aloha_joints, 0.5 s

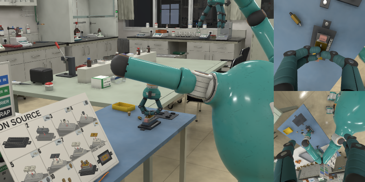R joints 163 35 -51 68 132 -115 -91, 283 64 507, -3 26 -97, -99 -14 -1, 126, tips 0 -75 146, 12 74 147, -12 74 147. L joints 120 100 -93 132 -86 80 -72, 397 322 55, 3 8 -100, -62 -78 -8, 2, tips 0 11 129, 12 -5 130, -12 -10 131. Torso joints 369. Base. Camera -1019 911 567, 91 -33 -24, -35 -94 -1
[2.087, 1.746, -1.630, 2.298, -1.492, 1.390, -1.257, 0.02, 0.000, 0.011, 0.129, 0.012, -0.005, 0.130, -0.012, -0.010, 0.131, 2.841, 0.609, -0.889, 1.194, 2.301, -2.002, -1.585, 1.00, 0.000, -0.075, 0.146, 0.012, 0.074, 0.147, -0.012, 0.074, 0.147, 0.369, 0.000, 0.000, 0.000]

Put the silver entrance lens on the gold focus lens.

[2.080, 1.745, -1.633, 2.300, -1.501, 1.382, -1.254, 0.00, 0.000, 0.008, 0.127, 0.012, -0.005, 0.129, -0.012, -0.005, 0.128, 2.841, 0.609, -0.889, 1.194, 2.301, -2.002, -1.585, 1.00, 0.000, -0.075, 0.146, 0.012, 0.074, 0.147, -0.012, 0.074, 0.147, 0.369, 0.000, 0.000, 0.000]
